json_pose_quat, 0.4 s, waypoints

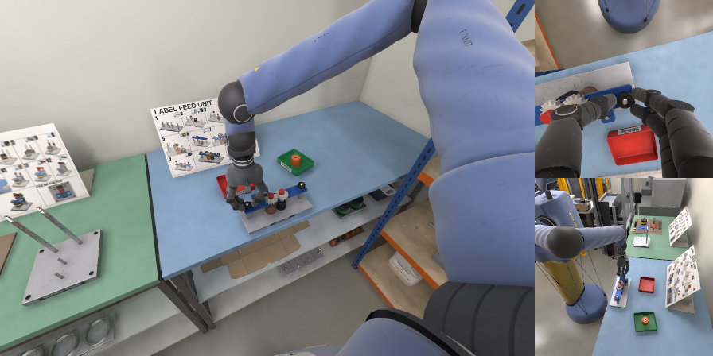R 600 -113 104, -1 0 -100, 17 98 0, 23, tips 0 -24 176, 15 22 178, -15 22 178. Base. Camera 135 -31 673, 68 -23 -70, -32 -95 0
{"arm": {"position": [0.600, -0.113, 0.104], "rotation": [0.003, -0.087, -0.996, 0.000], "gripper": 0.023, "thumb": [0.000, -0.024, 0.176], "index": [0.015, 0.022, 0.178], "middle": [-0.015, 0.022, 0.178]}, "base": [0.000, 0.000, 0.000]}

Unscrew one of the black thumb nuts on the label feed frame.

{"arm": {"position": [0.600, -0.113, 0.105], "gripper": 0.005, "thumb": [0.000, -0.017, 0.173], "index": [0.015, 0.016, 0.176], "middle": [-0.015, 0.016, 0.176]}}
